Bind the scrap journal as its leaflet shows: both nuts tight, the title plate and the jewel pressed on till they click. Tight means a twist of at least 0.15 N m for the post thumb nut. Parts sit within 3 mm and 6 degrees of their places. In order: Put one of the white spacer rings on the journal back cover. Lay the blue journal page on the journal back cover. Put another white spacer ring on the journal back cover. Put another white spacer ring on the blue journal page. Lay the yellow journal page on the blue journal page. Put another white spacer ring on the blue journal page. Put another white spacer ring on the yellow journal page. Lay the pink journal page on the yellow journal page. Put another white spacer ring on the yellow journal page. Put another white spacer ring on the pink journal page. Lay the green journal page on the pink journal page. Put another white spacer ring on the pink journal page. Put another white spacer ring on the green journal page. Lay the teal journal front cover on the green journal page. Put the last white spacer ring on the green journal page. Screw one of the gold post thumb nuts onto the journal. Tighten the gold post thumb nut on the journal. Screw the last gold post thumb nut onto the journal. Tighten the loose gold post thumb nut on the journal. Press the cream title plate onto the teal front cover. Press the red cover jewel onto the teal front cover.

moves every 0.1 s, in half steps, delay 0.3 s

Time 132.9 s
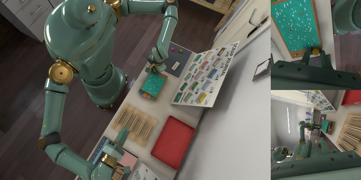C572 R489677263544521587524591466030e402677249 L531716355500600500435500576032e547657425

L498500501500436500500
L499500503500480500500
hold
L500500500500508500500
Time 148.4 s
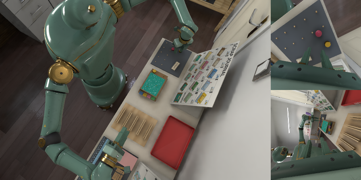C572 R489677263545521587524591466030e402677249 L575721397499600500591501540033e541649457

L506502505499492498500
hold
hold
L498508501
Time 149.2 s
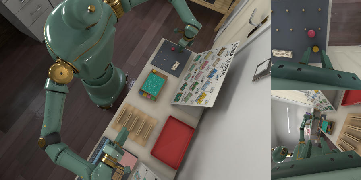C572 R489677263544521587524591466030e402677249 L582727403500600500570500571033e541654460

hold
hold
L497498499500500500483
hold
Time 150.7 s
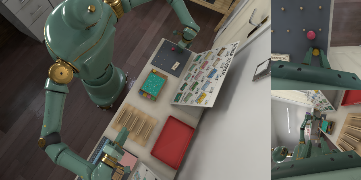C572 R489677263544521587524591466030e402677249 L581731403500600500570500571023e541656460

L463454443503420501500
L456464426500402500500e511486463
L452474421500394500500e513490454
L450480421500390500500e513496450
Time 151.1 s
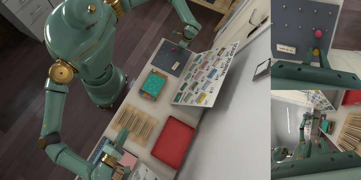C572 R489676263544521587524591466030e402677249 L578722398500600501552499586023e541653459

L449480420500390500500
L449480418500390500500
L448478416500390500500
L448478416500390500500
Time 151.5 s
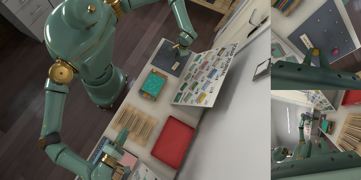C572 R489677263544521587524591466030e402677249 L568717381500600501473499596023e544651449

L448480416500390500500
L450484415500390500500
L449490420500394500500
L461494437500416500500
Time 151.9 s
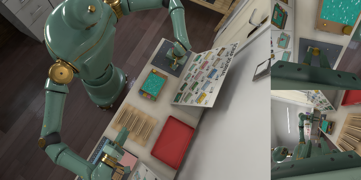C572 R489677263544521587524591466030e402677249 L557712362500600501410500543023e546651434

L474500458500442500500
L488500481497470499500
hold
hold
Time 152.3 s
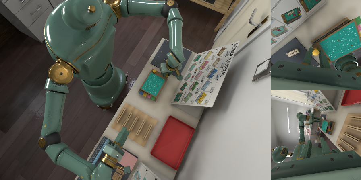C572 R489677262544521587524591466030e402677249 L548710345500600501403500474023e546654418

hold
L495508510
L491516519
L494514514
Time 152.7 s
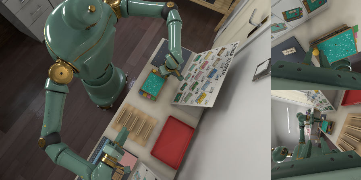C572 R489677263544521587524591466030e402677249 L547710344500600500406500466023e545655416

L497512505
L498514501
L499514503
hold
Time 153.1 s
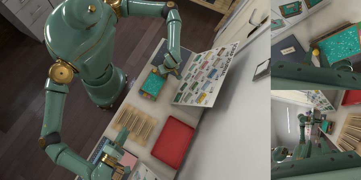C572 R489677263544521587524591466030e402677249 L546713347500600500406500466023e546657418

hold
hold
L500502500501548502500
L500502500501596502500
L501502502500610500500
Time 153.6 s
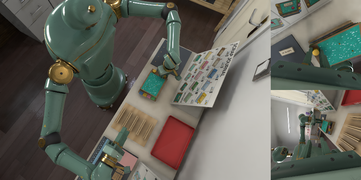C572 R489677263545521587524591466030e402677249 L546715347500600500406500466023e546658418

L501502502500612500500
L501502502498612501500
L500502500498612501500
L500502500500612500500
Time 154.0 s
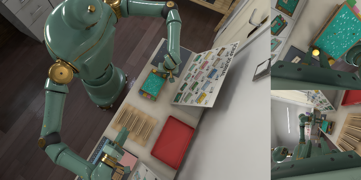C572 R489677263544521587524591466030e402677249 L546716347500600501403499523023e546655418

L501502502500612500500
L501502502498614501500
L501502502498612501500
L500500500497612499500
